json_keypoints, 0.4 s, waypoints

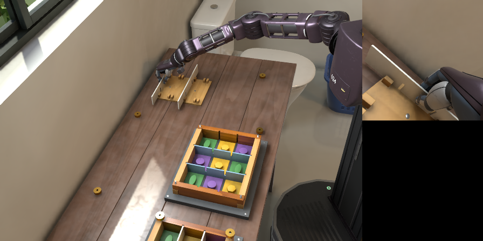R 633 -456 34, 12 -6 -99, 86 -49 13, 0, tips 13 35 104, 20 45 106, 5 46 105, -8 34 51, -17 33 47. Base. Camera 766 947 1076, -10 -74 -67, -98 20 -7
{"arm": {"points": [618.5, -448.8, 152.5, 624.0, -451.5, 32.3, 641.2, -461.4, 35.0], "thumb": [12.6, 35.5, 104.2], "index": [20.1, 45.3, 105.5], "middle": [5.3, 45.6, 104.6], "ring": [-7.9, 34.2, 51.4], "little": [-17.2, 32.7, 47.0]}, "base": [0.0, 0.0, 0.000]}

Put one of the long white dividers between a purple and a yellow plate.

{"arm": {"points": [615.7, -413.1, 206.7, 619.3, -414.8, 86.3, 636.5, -424.7, 88.6], "thumb": [19.6, 74.3, 76.3], "index": [14.3, 23.2, 92.8], "middle": [3.3, 25.6, 91.6], "ring": [-7.9, 34.2, 49.1], "little": [-17.4, 32.7, 44.0]}}
